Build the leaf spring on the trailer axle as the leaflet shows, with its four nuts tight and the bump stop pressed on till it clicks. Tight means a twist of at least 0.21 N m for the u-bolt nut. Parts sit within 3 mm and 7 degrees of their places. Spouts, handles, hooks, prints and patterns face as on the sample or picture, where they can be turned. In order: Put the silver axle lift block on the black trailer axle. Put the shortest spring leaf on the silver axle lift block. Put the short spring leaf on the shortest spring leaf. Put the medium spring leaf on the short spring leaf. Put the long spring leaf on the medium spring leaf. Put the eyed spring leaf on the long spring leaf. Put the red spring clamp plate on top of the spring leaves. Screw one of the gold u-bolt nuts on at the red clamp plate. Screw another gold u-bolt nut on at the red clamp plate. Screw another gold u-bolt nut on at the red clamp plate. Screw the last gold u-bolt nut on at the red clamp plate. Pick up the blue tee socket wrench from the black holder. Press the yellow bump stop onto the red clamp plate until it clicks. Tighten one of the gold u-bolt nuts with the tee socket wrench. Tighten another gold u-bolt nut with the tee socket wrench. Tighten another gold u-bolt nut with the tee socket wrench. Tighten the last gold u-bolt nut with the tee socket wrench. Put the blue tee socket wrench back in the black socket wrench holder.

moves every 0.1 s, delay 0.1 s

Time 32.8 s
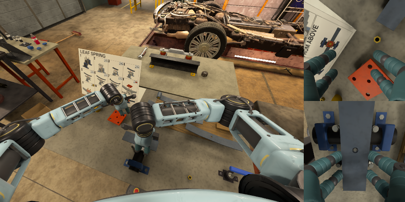C552 R496628291501600499529500596036t519475630i519527631m481526631r481474631e570582302 L462643351506593537528534410058t519537631i519463631m481463631r481537631e405585277 E494552

R501506499
R500505499
R500505499
R500505499
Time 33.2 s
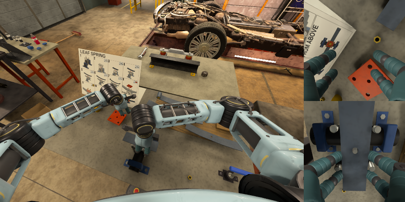C552 R496631291501600499529501596036t519475630i519527631m481526631r481474631e571583301 L462643351506593537528534410058t519537631i519463631m481463631r481537631e405585277 E494552

R501506499
R501506499
R501506499
R500506498
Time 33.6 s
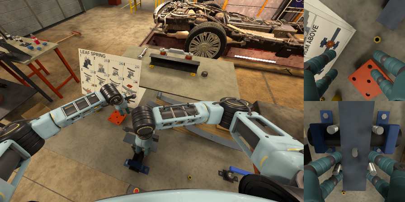C552 R496633291501600499529501596036t519475630i519527631m481526631r481474631e571584301 L462643351506593537528534410058t519537631i519463631m481463631r481537631e405585277 E494552

R500506498
R500506499
R501505499
R501505499501500500500
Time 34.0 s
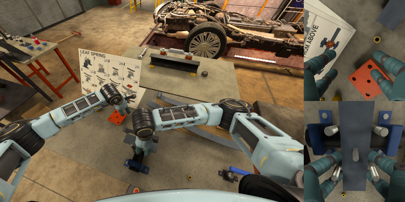C552 R496636291501600499529501596036t519475630i519527631m481526631r481474631e571585300 L462643351506593537528534410058t519537631i519463631m481463631r481537631e405585277 E494552

R501505499
R500506499
R500506499
R501506499
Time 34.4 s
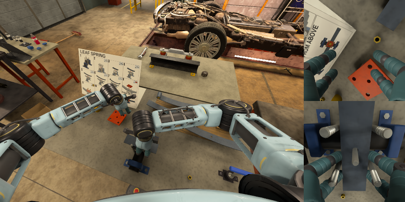C552 R496638291501600500529500596036t519475630i519527631m481526631r481474631e571586300 L462643351506593537528534410058t519537631i519463631m481463631r481537631e405585277 E494552

R501504499
R501502499
hold
hold
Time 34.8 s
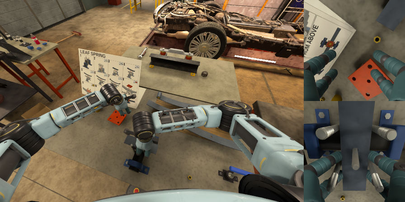C552 R496640291501600500529500596036t519475630i519527631m481526631r481474631e571586300 L462643352506593537528534410058t519537631i519463631m481463631r481537631e405585277 E494552

Rt500511497i500480494m500481494r500519494
Rt500499500i500501500m500501500r500499500
Rt500498500i500502500m500502500r500498500
R500498499t500496500i500504500m500504500r500496500 L502499499
R500492499t500490500i500509500m500509500r500490500 L507500497499501501500
R500485499t500487501i500512500m500512500r500487500 L515500495498503501500
